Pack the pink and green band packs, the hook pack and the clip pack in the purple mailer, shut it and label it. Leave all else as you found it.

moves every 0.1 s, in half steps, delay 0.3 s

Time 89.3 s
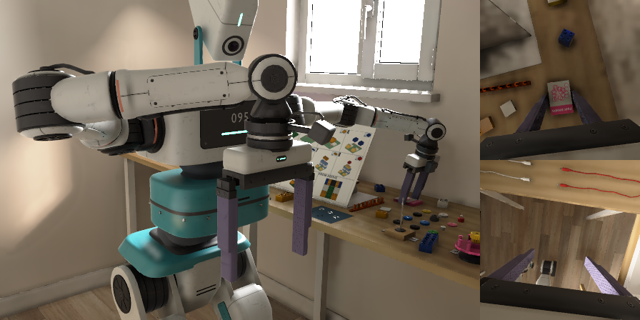C512 R512569408500600500423500436128e438512407 L647615634485597521581500559063e583536617

hold
L500500500500500500497
hold
L500500500500500500497
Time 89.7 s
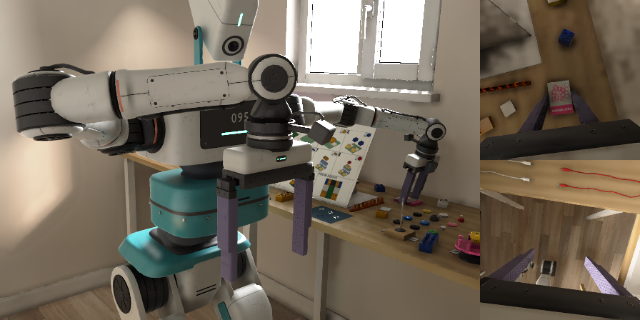C512 R512569408500600500423500436128e438512407 L647615634485597521581500559057e583536617

hold
L500486500
L500460500500500500497
L498436496
L496422491
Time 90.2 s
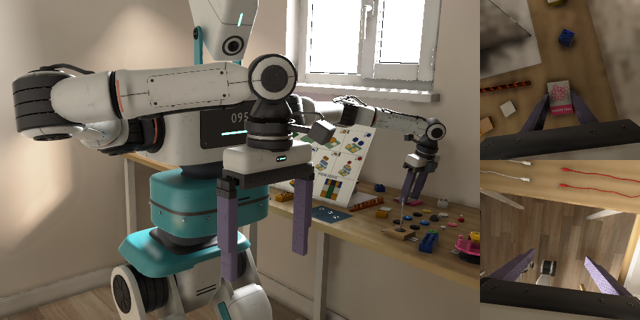C512 R512569408500600500423500436128e438512407 L647614634485597521581500559054e583536617

L495426478498512499500e492506509
L493442463496530500500
L491458450493544500500
L486470439490550501500
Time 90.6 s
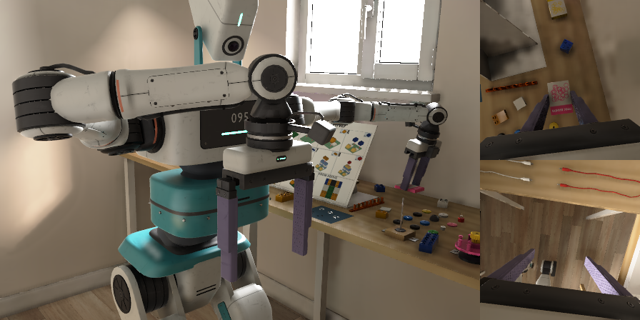C512 R512569408500600500423500436128e438512407 L647599631486597521583500556054e581536619

L486474432488552500500e478494517
L485476429488552500500e478480517
L483476426489552498500e483484513
L481474425488552497500e483484513
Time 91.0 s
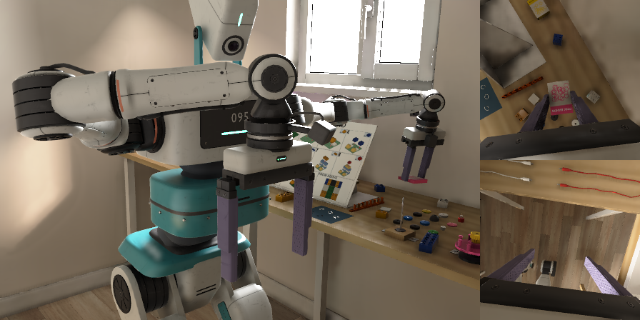C512 R512569408500600500423500436128e438512407 L644591619494598518597502522054e576537623

L481474425488552497500e481488512
L478474425489552495500
L477474422490550494500
L473474422492550495500
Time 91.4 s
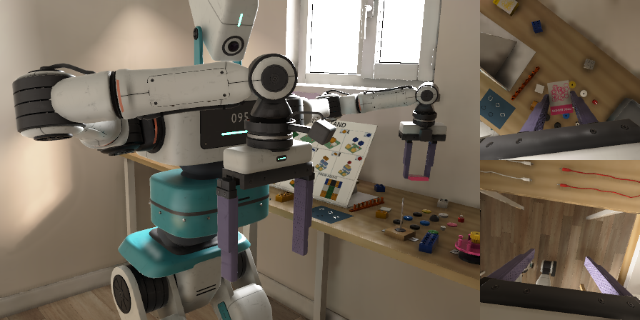C512 R512569408500600500423500436128e438512407 L641586604502599512599500487054e572534626

L470472420492552495500e495492504
L467472416492552495500e499488502
L464474414493552496500e507496497
L459476411495552497500e514502492
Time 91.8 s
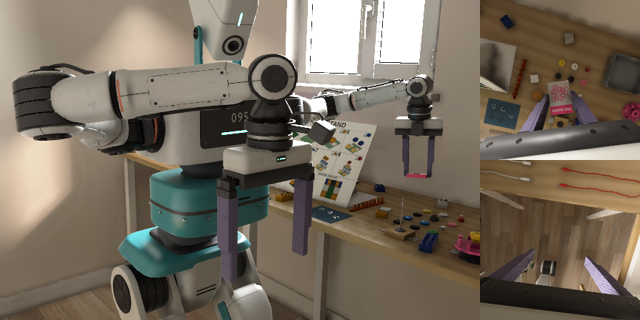C512 R512569408500600500423500436128e438512407 L635580587509600503587494450054e570533627

L454476410497554498500e526504485
L453476409499554497500
L450480410499552497500
L446482408501550498500
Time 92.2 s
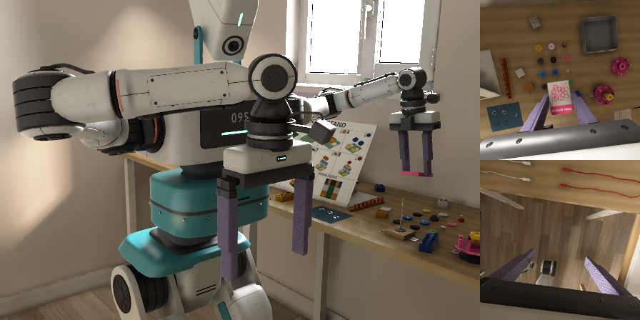C512 R512569408500600500423500436128e438512407 L626574566513599494555488418054e573532625

L443484410503550499500
L442488412503552502500
L441492414505552503500
L439494413506550501500
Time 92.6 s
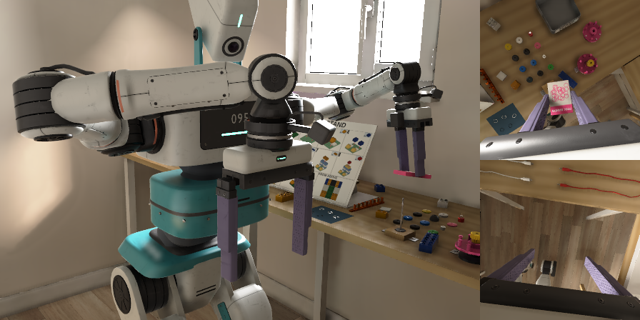C512 R512569408500600500423500436128e438512407 L615570548512599491524488404054e580531620

L435496415506552501500
L436500418508552503500e553482415
L435504422508552503500
L436504425508552503500
